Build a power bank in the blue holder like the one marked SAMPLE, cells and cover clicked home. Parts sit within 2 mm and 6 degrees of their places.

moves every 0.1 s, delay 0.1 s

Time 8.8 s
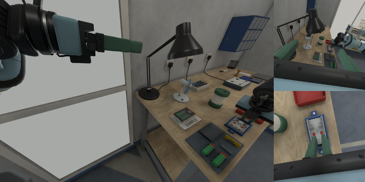C533 R633588324540589521547500412013e631547238 L495507314586518548549498413110e384540297

R526516518504500493500
R514519510
R505517504
R501510501
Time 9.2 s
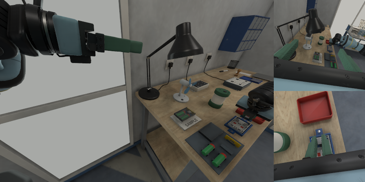C533 R644594332548584525547500412013e629550242 L495508314586518548549498413110e384540297

hold
hold
hold
R499502499
R498504499500501500500
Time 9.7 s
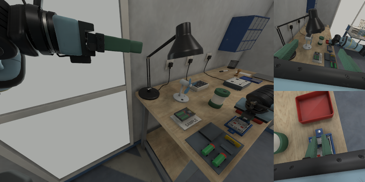C533 R645596333548584526547500412013e629551242 L495507314586518548549498413110e384541297

R498506499
R499507500
R500506500
R500505500
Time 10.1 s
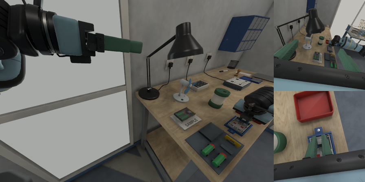C533 R644599332548584525546500411013e629552242 L495508314586518548549498413110e384541297

hold
R500502500
hold
R500500500
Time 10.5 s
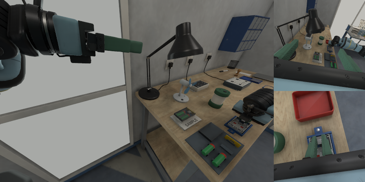C533 R644600332548584525546500411013e629553242 L495507314586518548549498413110e384541297

R500500500500500500514
R500500500500500500506
hold
hold
